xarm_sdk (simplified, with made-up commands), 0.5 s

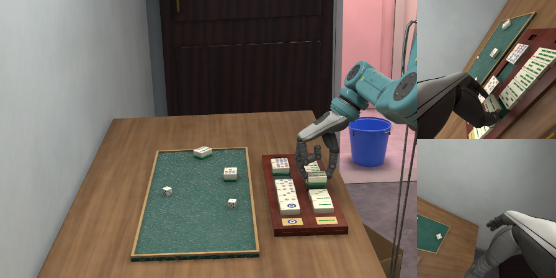R 470 24 1391, 0 0 -100, 100 0 0, 96, tips 15 -12 123, 21 106 124, 4 106 125. L 302 310 861, -6 19 -98, -94 -34 -1, 22, tips 15 -20 124, 15 -70 125, 6 -45 63. Base. Camera 33 1584 1424, 35 -87 -35, -93 -36 -5
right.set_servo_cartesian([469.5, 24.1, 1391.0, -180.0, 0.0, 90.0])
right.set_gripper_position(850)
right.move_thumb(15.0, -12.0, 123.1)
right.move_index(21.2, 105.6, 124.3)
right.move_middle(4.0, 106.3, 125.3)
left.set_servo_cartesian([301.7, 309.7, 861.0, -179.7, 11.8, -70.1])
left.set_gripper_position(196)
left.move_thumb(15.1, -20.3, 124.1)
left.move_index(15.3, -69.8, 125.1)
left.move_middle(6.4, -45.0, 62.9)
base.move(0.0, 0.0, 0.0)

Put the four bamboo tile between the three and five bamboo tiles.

right.set_servo_cartesian([469.3, 24.5, 1391.0, -180.0, 0.0, 90.0])
left.set_servo_cartesian([300.9, 309.4, 854.6, -179.9, 12.1, -69.6])
left.set_gripper_position(60)
left.move_thumb(15.8, -33.0, 121.7)
left.move_index(16.3, -57.5, 122.2)
left.move_middle(6.4, -45.0, 62.8)
